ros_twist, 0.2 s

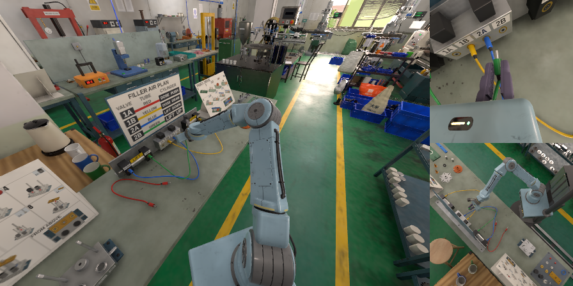R 721 125 106, 72 33 -61, 41 -91 0, 12. Camera 20 159 641, 71 -23 -66, -31 -95 0

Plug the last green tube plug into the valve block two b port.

twist: {linear: {x: 0.101, y: -0.030, z: -0.016}, angular: {x: 0.03, y: -0.01, z: 0.60}}
gripper: {position: 0.000}
